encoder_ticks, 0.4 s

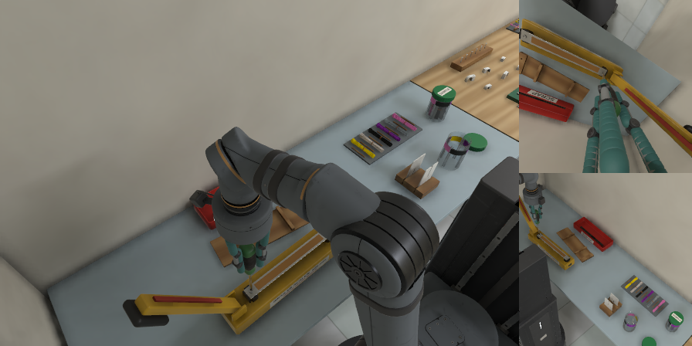R joints 11 71 8 99 -25 87 92, 262 -334 231, 0 0 -100, 32 95 0, 31. Torso joints 703. Base. Camera 452 -4 924, -38 -54 -75, -80 60 -4
2168,2851,2138,3172,1759,3038,3095,31,703,0,0,2048

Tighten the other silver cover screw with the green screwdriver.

2228,2784,2111,3206,1763,3027,2478,20,703,0,0,2048
